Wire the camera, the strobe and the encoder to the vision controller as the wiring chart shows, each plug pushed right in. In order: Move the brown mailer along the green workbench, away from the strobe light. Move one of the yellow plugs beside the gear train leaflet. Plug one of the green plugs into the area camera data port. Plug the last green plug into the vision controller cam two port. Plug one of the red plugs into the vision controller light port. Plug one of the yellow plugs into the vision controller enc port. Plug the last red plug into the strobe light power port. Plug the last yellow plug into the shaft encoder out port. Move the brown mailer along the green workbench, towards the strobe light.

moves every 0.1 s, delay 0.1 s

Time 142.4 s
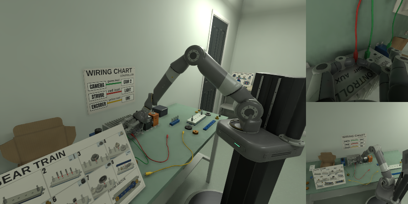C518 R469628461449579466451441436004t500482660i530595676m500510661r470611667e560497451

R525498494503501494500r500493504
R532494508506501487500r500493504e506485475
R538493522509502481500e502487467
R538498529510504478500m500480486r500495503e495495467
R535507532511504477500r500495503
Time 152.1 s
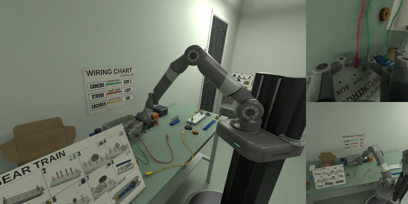C518 R476629455461581456451441436004t500484657i530612667m500512659r470621661e557499449

R492501507499502503500
R491501509499502504500
R491501508500501504500
R493501506500501502500
R495500505500501501500
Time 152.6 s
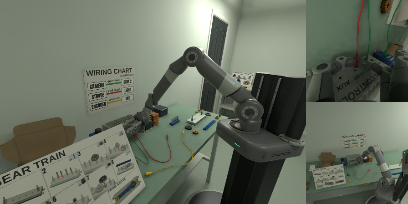C518 R472629459455578457453438437004t500484657i530613667m500512659r470621661e557501452

R497499503501501501500
R499499502501502502500
R499499502502502502500
R499499502502502502500
hold
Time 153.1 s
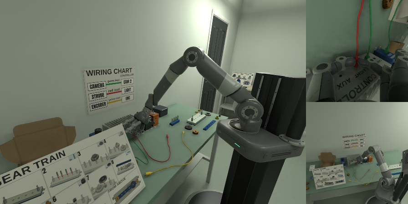C518 R470629460452578460452438438004t500484658i530613667m500511660r470621661e557500452

R500499501500501501500
hold
hold
Rt500502499i500511490m500497499r500504496
R499499501t500507497i500507495m500490495r500501499
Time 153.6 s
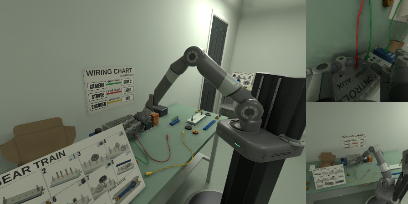C518 R470629460451577460452438438004t500484658i530614666m500511660r470621660e557500452

R498499502t500511494i500499500m500483490r500497503
R497499503t500513492i500492506m500480487r500492506
R495499505
R494499506t500513492i500492505m500480488r500491507
R494499506i500492505r500496503
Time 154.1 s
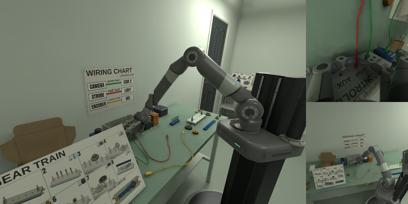C518 R470629461451577460452438438004t500484658i530612667m500511660r470611668e557501453

R494499507i500492505m500481488
R494499506i500492505
Ri500492505r500497502
R497499503
R499499501
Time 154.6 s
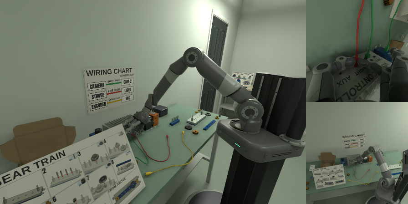C518 R469629461451577460454438437004t500484658i530599675m500511660r470611668e557501453

R500499500
R501499499
hold
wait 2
R502499499t500507496m500490494r500499501
R504498499t500501500m500499500r500499500
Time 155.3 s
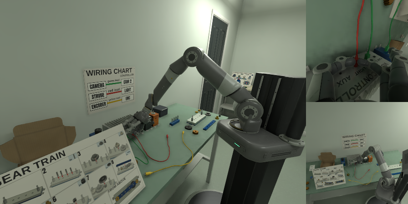C518 R469629461451577460453438437004t500484658i530598675m500511660r470610669e557501453

R509493500t500498500m500501500r500499500
R515486501t500497500m500503500r500502499
R519476500t500495499m500504499r500504497
R521470497501499500500t500490500i500513492m500512500
R521468487504496499500t500493500i500519487m500510500r500511492e523472479
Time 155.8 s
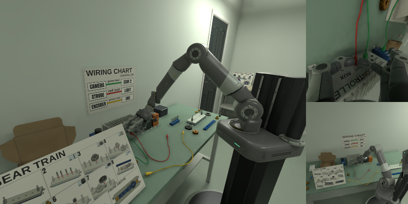C518 R476621461450577460453438438011t500480658i530598675m500514660r470607671e565492450

R520471475507492499500t500495500i500520487e523472471
R516482461512487498500i500515489r500517486
R513492453516482497500i500509493r500511491
R510497449517480497500i500504496r500509492
R510499449517479497500i500505496r500505496
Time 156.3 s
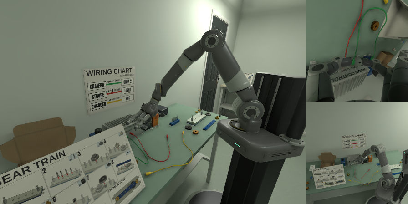C518 R486611443460586467468454417026t500474658i530620661m500523660r470620661e576480434

R511499450516478496500r500504496
R510499450515478495500
R510502450515478494500r500502498
R510504450514478494500
R510510451513477493500
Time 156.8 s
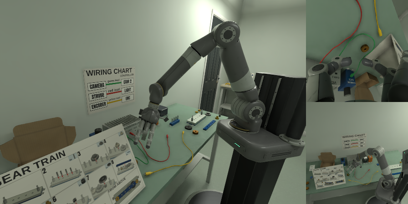C518 R493611416477596481505482402026t500474658i530625657m500523660r470625657e579477417

R510516453512476492500e488511466
R508522456511476492500
R508525459509478492500
R507522468507482493500
R505516477505487494500
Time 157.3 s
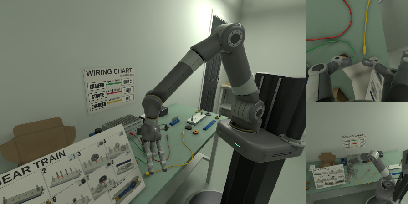C518 R498622393496600496545498411026t500474658i530625657m500523660r470625657e571485400

R503508487502493497500
R501503496500498499500
hold
hold
hold
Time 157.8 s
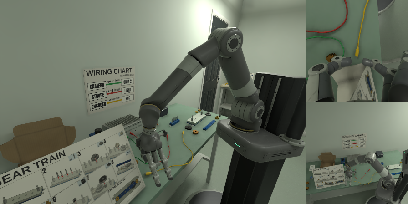C518 R499625388500600499553499415026t500474658i530625657m500523660r470625657e569487398

R502509500500502500500
R504519501500504500500
R505525501500504500500
R504526501500504500500
R503523501
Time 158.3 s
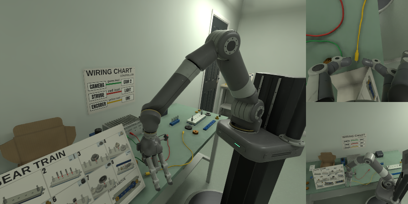C518 R501634388501600499548499413026t500474658i530625657m500523660r470625657e565491396

R501517500
R500508500
hold
hold
hold
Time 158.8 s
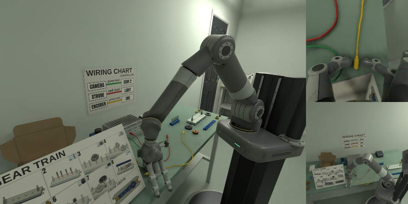C518 R502640388501600499547499412026t500474658i530625657m500523660r470625657e562493396

Rt500505500m500495500
hold
Rt500505500m500495500
Rt500504500m500495500
Rt500503500m500495500
